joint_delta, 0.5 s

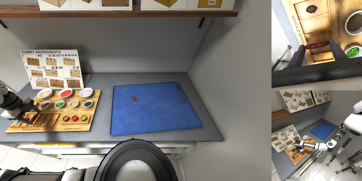R joints -98 94 93 66 85 89 121, 510 581 76, -1 0 -100, 100 2 -1, 63. Torso joints 662. Base. Head 0 48. Camera 249 -1 592, 67 0 -74, 0 -100 0

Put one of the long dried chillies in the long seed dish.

R501499500498500500501498 B500501500 E499500
